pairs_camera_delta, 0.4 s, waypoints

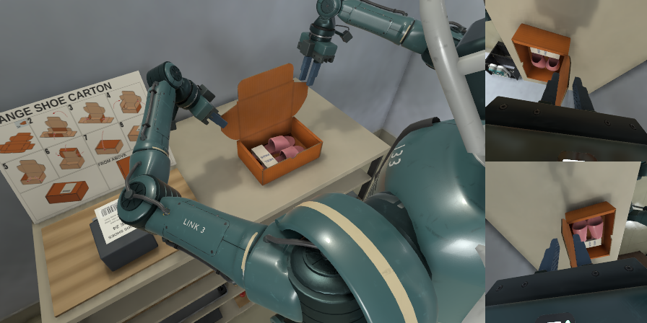R 195 -252 899, -16 75 64, 47 62 -62, 26. L -65 -115 819, 52 32 79, -53 -60 60, 26. Base. Camera 696, -4 -68 -73

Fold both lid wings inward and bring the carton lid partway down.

R: position x=-3 y=+14 z=+11 rotation rx=-0.1 ry=-0.1 rz=-0.2 grip=-26 | L: position x=+11 y=+5 z=+13 rotation rx=+0.1 ry=+0.3 rz=+0.4 grip=-26 | base forward=+0 left=+0 turn_left=+0.0
